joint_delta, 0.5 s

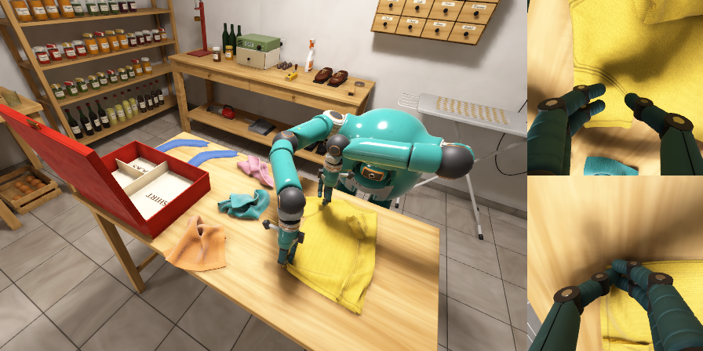R joints 121 45 -79 54 98 -85 -148, 690 -138 28, 8 9 -99, -99 -6 -8, 0, tips 0 -4 144, 12 4 147, -12 5 146. L joints 145 25 -90 89 -64 79 118, 405 -125 70, -1 1 -100, 89 46 -1, 23, tips 0 20 145, 12 -20 146, -12 -20 147. Torso joints 331. Base. Camera 1116 -7 714, -68 -37 -63, -51 86 5

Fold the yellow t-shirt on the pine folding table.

R485543516572495543543501t500524485i500477487m500481490 L492366497328500508494499t500500500i500500500m500500500
